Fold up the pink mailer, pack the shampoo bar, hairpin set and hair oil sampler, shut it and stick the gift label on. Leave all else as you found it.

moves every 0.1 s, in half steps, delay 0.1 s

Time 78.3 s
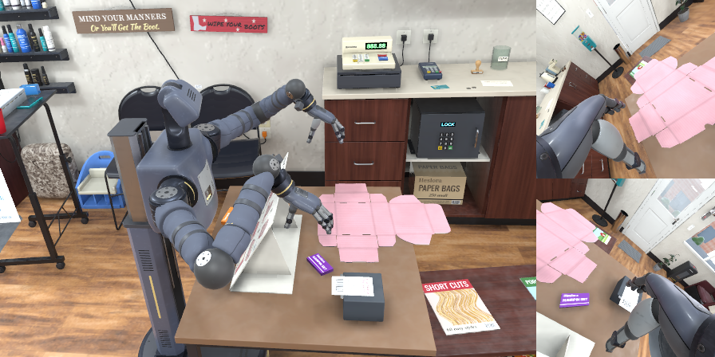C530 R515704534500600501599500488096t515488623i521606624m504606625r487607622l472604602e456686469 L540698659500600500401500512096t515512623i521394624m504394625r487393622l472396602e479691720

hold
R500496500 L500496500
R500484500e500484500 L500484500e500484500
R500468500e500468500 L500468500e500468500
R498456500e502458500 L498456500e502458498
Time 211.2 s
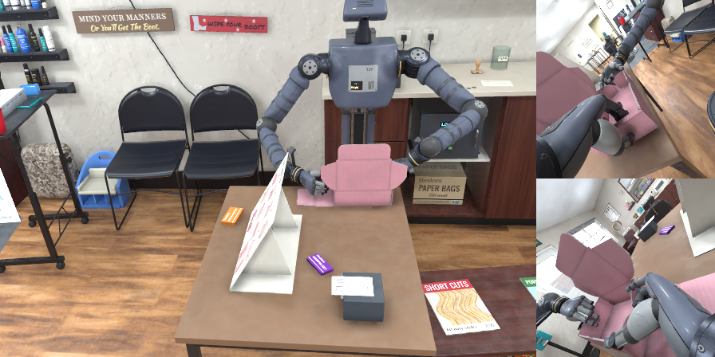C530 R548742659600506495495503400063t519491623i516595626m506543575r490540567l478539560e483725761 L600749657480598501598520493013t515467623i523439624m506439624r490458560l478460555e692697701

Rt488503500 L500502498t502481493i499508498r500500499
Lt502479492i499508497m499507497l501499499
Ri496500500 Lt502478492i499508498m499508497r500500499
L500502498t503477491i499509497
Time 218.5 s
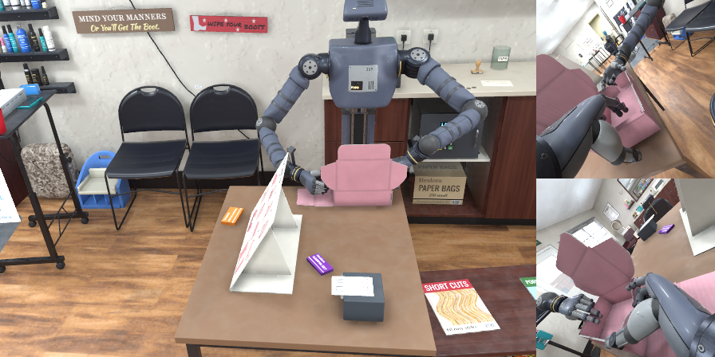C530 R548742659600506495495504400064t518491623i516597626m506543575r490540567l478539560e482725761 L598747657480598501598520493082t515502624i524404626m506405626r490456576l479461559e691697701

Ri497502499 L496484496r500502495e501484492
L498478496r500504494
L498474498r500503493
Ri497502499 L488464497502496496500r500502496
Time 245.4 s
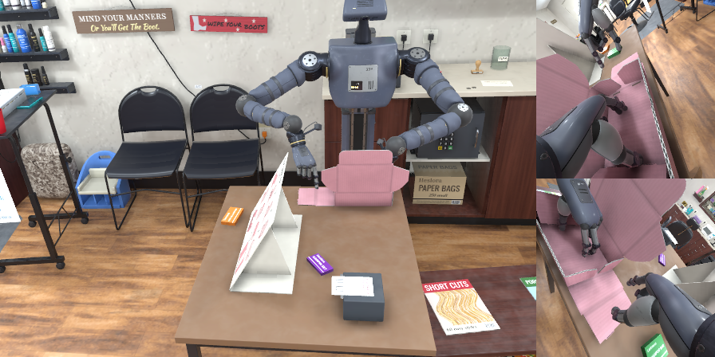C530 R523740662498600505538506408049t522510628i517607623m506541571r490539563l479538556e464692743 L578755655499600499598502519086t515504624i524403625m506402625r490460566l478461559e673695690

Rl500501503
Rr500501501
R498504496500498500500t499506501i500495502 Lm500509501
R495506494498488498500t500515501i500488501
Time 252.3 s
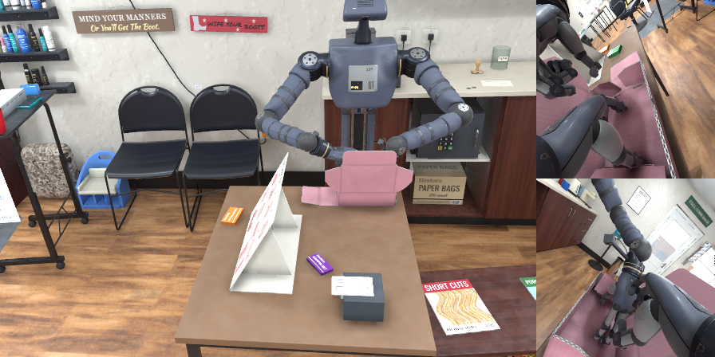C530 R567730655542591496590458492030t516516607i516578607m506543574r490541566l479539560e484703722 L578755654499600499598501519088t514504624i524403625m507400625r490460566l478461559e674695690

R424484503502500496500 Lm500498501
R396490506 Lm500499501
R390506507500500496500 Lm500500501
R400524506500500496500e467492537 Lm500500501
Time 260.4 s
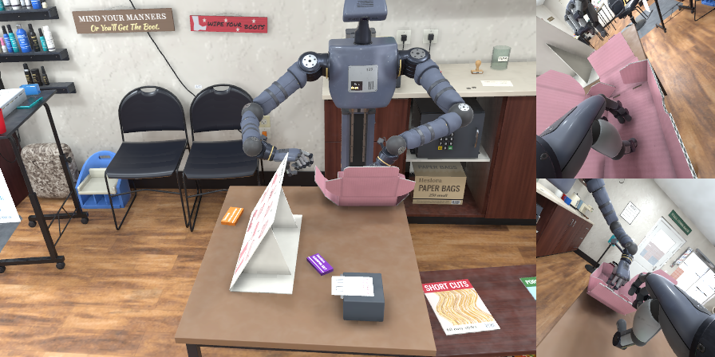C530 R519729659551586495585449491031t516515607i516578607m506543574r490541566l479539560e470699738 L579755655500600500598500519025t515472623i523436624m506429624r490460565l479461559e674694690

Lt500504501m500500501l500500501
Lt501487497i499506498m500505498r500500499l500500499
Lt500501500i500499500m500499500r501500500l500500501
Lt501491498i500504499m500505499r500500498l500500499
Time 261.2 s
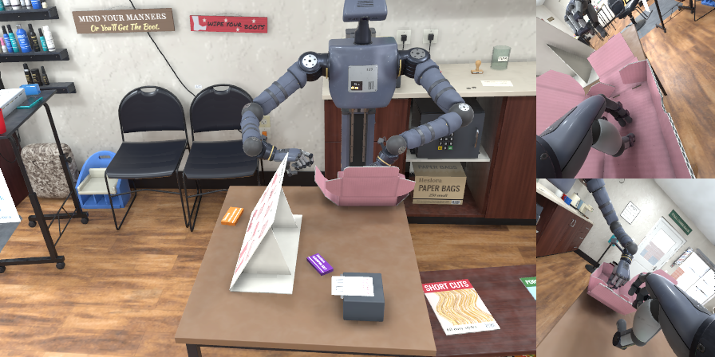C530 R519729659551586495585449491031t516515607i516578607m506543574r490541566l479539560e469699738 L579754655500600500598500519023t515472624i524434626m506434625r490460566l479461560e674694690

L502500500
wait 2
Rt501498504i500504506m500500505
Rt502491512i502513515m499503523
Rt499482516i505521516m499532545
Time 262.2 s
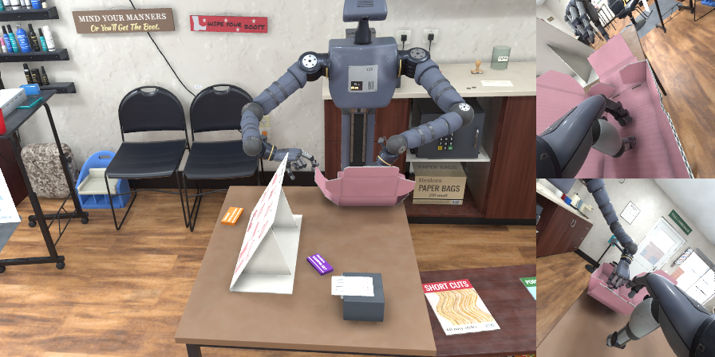C530 R519729659551586495585449491096t516489623i522604625m506597626r490541566l479539560e469699738 L579754655500600500598500519025t515473625i523433626m506433625r490460566l479461560e674694690

hold
hold
hold
hold
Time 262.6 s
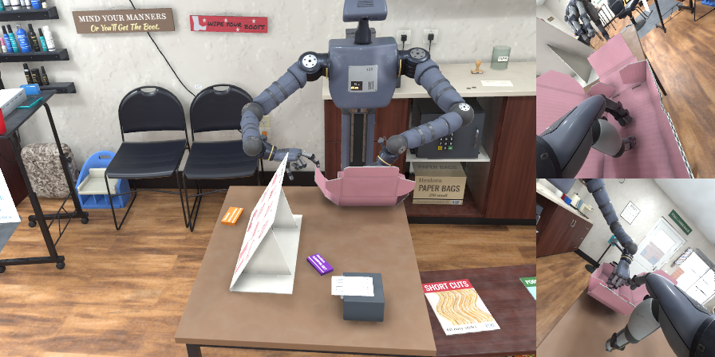C530 R519729659551586495585449491096t515488623i524606624m506606625r490541566l479539560e469699738 L579754655500600500598500519025t515473625i523433626m506433625r490460566l479461560e674694690

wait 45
R520490496501500508500t500511501i500490501m500495500e497486492 L512500499t500504500i500496500m500496500
R541480492502500518500t500518501i500483501m500488500 L524498496t500511500i500488500m500488500
R549474489502500522500t500517501i500485501m500488500 L520498496m500489500
R549476489502500522500t500514500i500487500m500488500
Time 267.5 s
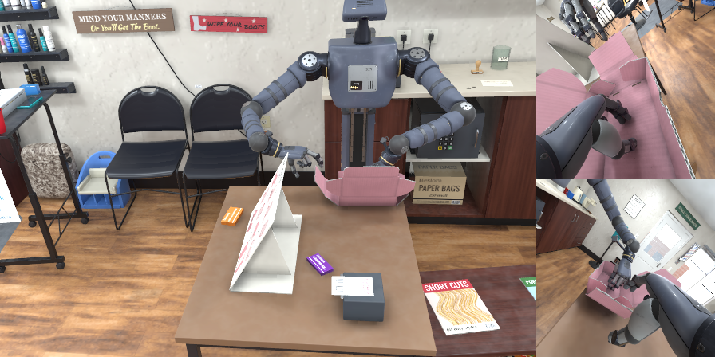C530 R526726658541591497590459491075t515504624i524591625m506596625r490541566l479539560e470696735 L583754655500600500598500519043t514482625i523424626m506424625r490460566l479461560e677694691

R551480487502500522500t500513500i500487500m500488500
R555486487502500522500t500512500i500488500m500488500
R559496486502500516500t500511500i500488500m500488500
R563506488499500510500t500509500i500488500m500488500
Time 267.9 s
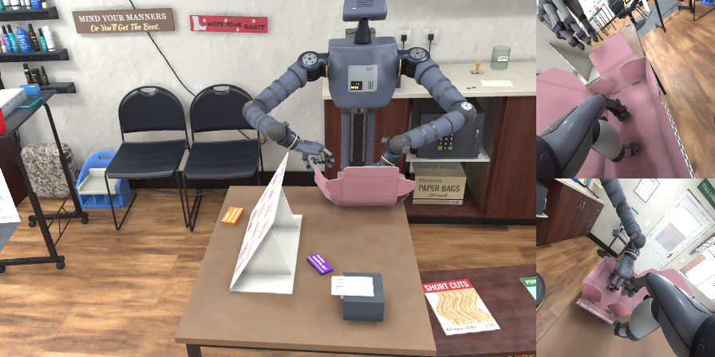C530 R537723655527596498596473490045t515518624i524576625m506582625r490541566l479539560e473693727 L582754655500600500598500519048t514484624i523422626m506422625r490460566l479461560e677694691

R561520490499500506500t500508500i500490500m500488500
R553530491t500507500i500495500m500488500e522510478 L500502502
R540544494t500501500m500499500 L498512502e498500498
R528554495t501513497i499491498m500494498r500500498l500500498 L500520500
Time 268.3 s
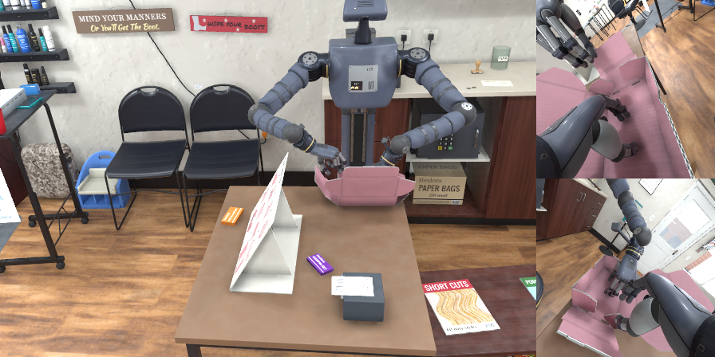C530 R549730653524597498597476490026t515526624i524567625m506569625r490541566l479539560e478696723 L582755655500600500598500519048t514485624i523422625m506422625r490460566l479461560e677694691

R516562498t500501500i500499500m500499500r500499500l501500500 L502520500
R504564498t501512497i499494499m500491498r500500499l500500499
R500556496t500496502i500504501m500499501r500500501l500500501 Lt501499500
R500544498t500506499i499497499m500497499r500501500l500501500
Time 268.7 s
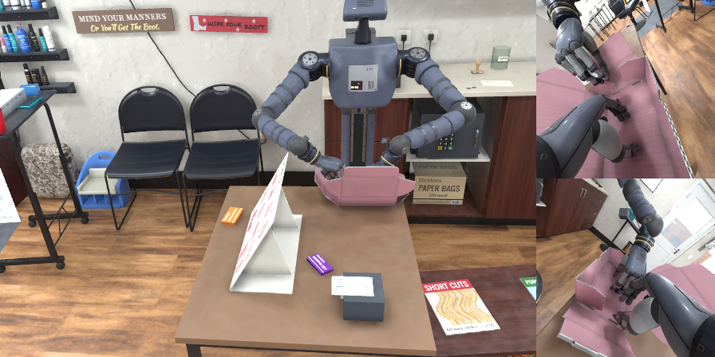C530 R551743653524597498596476490013t516534623i523562625m506563624r490540565l478539559e482702723 L582755655500600500598500519048t515486624i524423625m506422625r490460566l479461560e676693691

R500530500t499494502i501504501m500502501r500500501l500500501 Li500498500
R498522502 Li500497500
R501516508
R501512512i500501500
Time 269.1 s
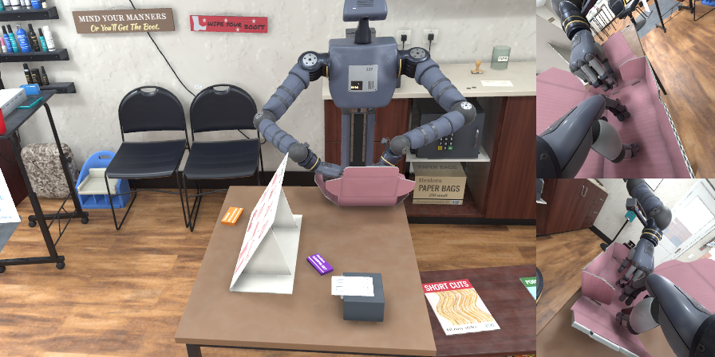C530 R551748654524597498596475490021t515529624i524565625m506565625r490540566l478539560e482704725 L582755655500600500598500519048t515486624i524423625m506422625r490460566l479461560e676693691

R500512516 Lt501498500
R500514518l501500500
R502514516
R504514516 Li500497501
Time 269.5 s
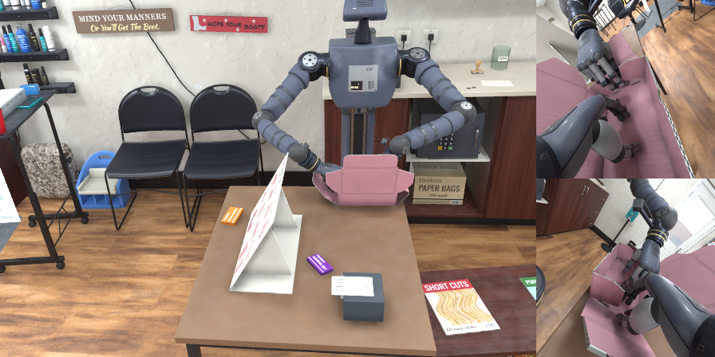C530 R551750658524597497596476490021t515529624i524565625m506565625r490540566l479539560e480705728 L582755655500600500598500519048t515485624i524423625m506422625r490460566l479461560e676693691

R501514514
R499514510 Li500496501m500500501
R498510504t501498500
Lt501498501
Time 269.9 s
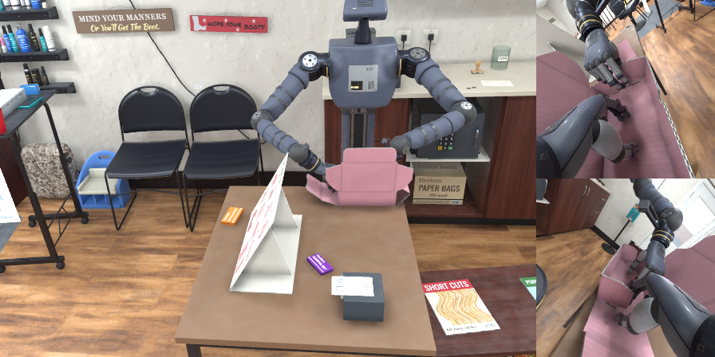C530 R552752661524597497597476490020t514530624i524565625m506565625r490540566l479539560e479706730 L582755655499600500598501519048t515485624i524423626m506422625r490460566l479461560e677693691

Lt501497501
Rt501497500
hold
R500508500t501497501 Li501496500
R502510502t501497501 L502514502
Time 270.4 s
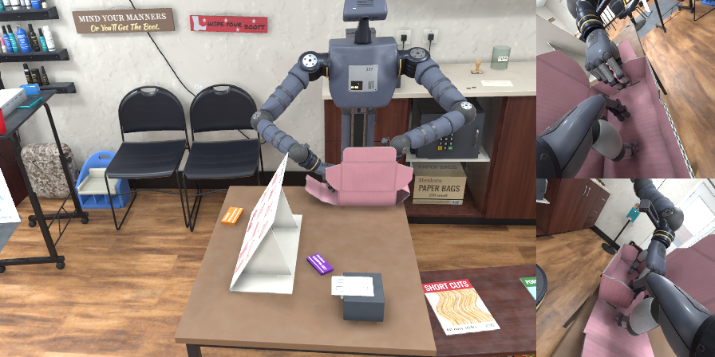C530 R552752661524597497596476490021t515529624i524565625m506565625r490540566l479539560e479706730 L582755655500600500598500519048t515485625i524422626m506422626r490460566l479461560e676693691

L502478500i500496499
L500438502500500500500t501498499i500498499
Rt502498501r500500501 L497414514492500503500t500501500i500502500
L497424534484502504500t500502499i500503500m500500499
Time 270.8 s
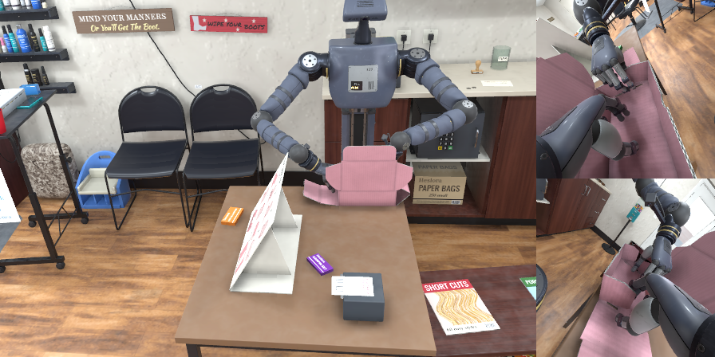C530 R552752662524597497596476490022t515528624i524565625m506565625r490540566l479539560e479706730 L582746655500600499598500519048t516482625i524418625m506422626r490460566l479461560e679689690

L495454551476504504500i500503500
R500506500 L492480565470506505500
L491492571468508505500
L491494569468506505500
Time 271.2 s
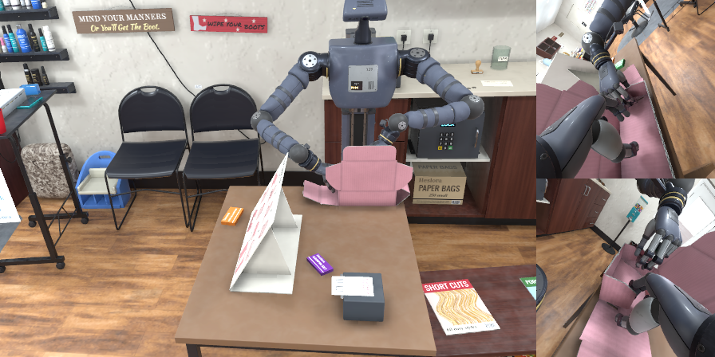C530 R552752662524597497596476490022t515528625i524565625m506565625r490540566l479539560e479706730 L581737667496598479599507514048t515484624i524421625m506422625r490460566l479461560e686689694

L491498567466506505500
L490504563466504503500e502540520
L487516554466502501500
Rt501499500 L484530542466500499500
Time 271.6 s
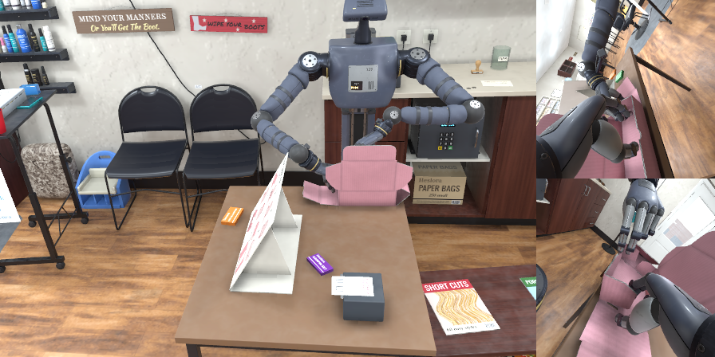C530 R552753662524597497596476490022t515528625i524565625m506565625r490540566l479539560e479706730 L579737681492589456599513508048t515484624i524421625m506422625r490460566l479461560e686698698

L485552530470496499500
L485564515476496498500
L491542487486498499500
L494512460
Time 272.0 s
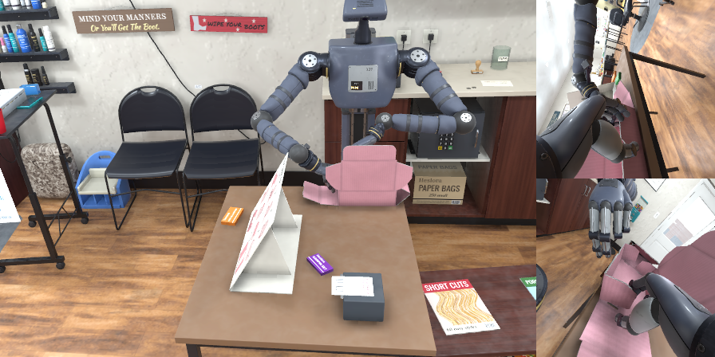C530 R552753662524597497596476490022t515528625i524565625m506565625r490540566l479539560e479706731 L576747686494579439599514508048t515484624i524421625m506422625r490460566l479461560e682711705

L496496458
L497494470
Rt500499500 L498498482
Lm500499501
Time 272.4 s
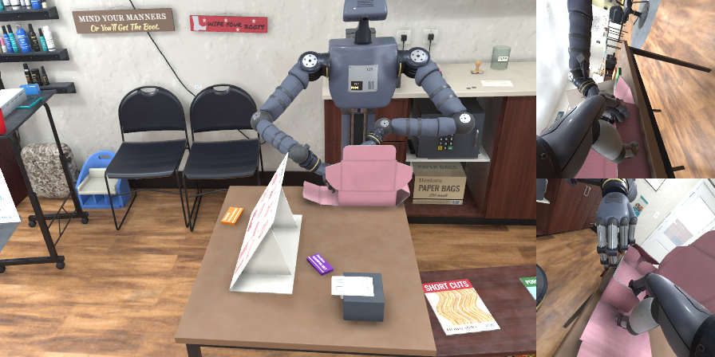C530 R552753662524597497596476490022t515528624i524565625m506565625r490540566l479539560e479706730 L575747678494578438599514508048t515484624i524421625m506423625r490460566l479461560e682708703

hold
hold
Lm500498501
hold
R500506500 Lm499497501
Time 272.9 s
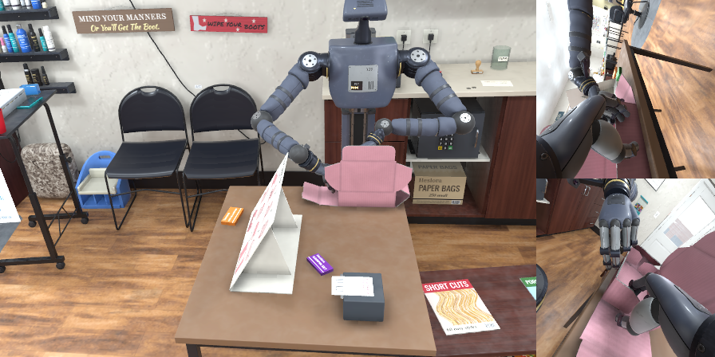C530 R552753662524597498597476490022t515528624i524565625m506565625r490540566l479539560e479706730 L575747678494578438599514508047t515484624i524421625m507423625r490460566l479461560e682708703

R498510500 L498500498
L489498493500504500500
L483496490500506500500
L487498491500504500500m500497500
